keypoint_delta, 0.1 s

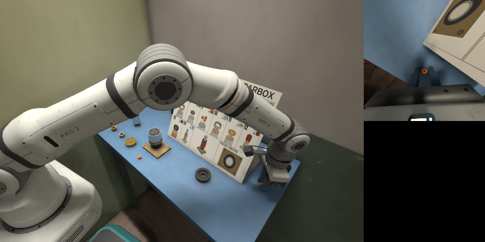R 252 580 370, -9 100 1, 7 0 100, 24. Base. Camera 593, -2 63 78, 100 3 0

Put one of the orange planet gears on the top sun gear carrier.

R500501500501500514499500486 B500500500
